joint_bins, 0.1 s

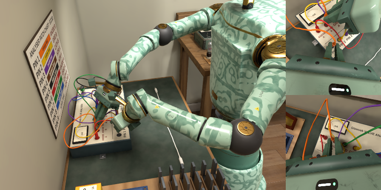R joints 94 -13 -102 37 94 -54 42, 678 121 113, 53 30 -79, 50 -86 1, 10. L joints 72 46 -66 92 100 -68 6, 598 175 113, 37 -50 -78, -79 -61 1, 10. Torso joints 326. Base. Camera 576 848 699, -9 -82 -56, -99 15 -6

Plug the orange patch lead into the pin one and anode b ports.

128 128 128 128 128 128 128 0 128 128 128 128 128 128 128 1 128 128 128 128
